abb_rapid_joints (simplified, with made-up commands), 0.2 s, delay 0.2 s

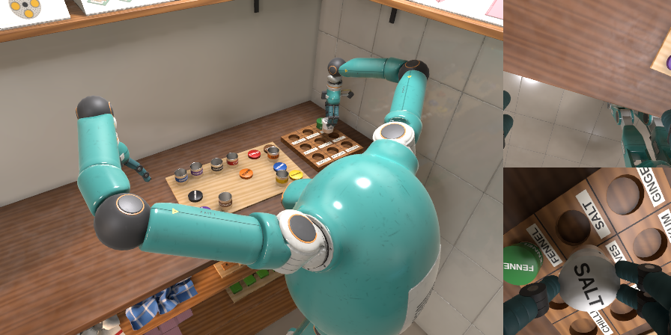R joints 87 96 -93 84 -73 76 46, 412 -550 123, 0 1 -100, -72 69 1, 45, tips 0 -31 145, 12 31 146, -12 32 146. L joints 119 82 -97 86 -65 97 -63, 459 368 312, 0 0 -100, 0 -100 0, 126, tips 0 75 145, 12 -74 147, -12 -74 147. Torso joints 487. Base. Camera -243 616 938, 53 -55 -64, -73 -69 -1
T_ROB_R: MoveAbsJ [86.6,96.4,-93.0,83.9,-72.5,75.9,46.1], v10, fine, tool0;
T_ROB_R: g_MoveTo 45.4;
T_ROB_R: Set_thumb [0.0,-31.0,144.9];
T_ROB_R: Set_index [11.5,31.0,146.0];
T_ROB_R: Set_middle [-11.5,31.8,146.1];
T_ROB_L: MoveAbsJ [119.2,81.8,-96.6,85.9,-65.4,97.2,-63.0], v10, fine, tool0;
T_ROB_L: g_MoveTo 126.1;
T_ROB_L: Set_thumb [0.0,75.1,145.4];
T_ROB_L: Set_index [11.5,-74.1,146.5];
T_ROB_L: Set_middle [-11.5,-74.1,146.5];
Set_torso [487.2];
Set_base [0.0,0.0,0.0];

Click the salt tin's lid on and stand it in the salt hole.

T_ROB_R: MoveAbsJ [85.5,96.8,-98.6,79.0,-69.9,70.9,39.3], v150, fine, tool0;
T_ROB_R: g_MoveTo 30.8;
T_ROB_R: Set_thumb [0.0,-8.2,138.0];
T_ROB_R: Set_index [11.5,13.4,141.6];
T_ROB_R: Set_middle [-11.5,12.5,141.4];
Set_base [-0.1,-0.1,0.0];
